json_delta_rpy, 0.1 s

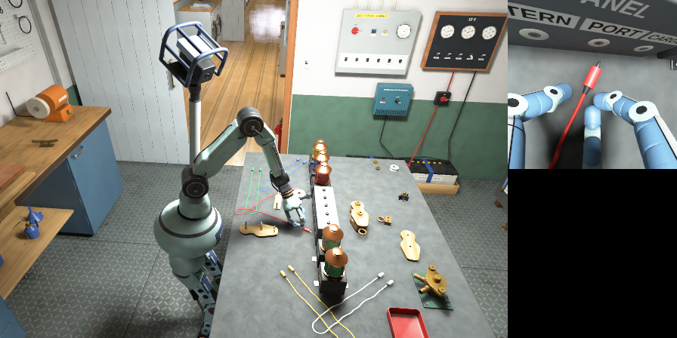R 484 28 37, 45 -35 -82, -46 -88 12, 19, tips 0 -32 147, 8 5 147, -8 5 147. Base. Camera 352 -1206 1196, -7 82 -57, 100 9 1

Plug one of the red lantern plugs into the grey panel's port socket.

{"arm": {"position": {"x": -0.7, "y": 0.5, "z": -0.1}, "rotation": {"roll": 0.2, "pitch": 0.2, "yaw": -0.5}}}
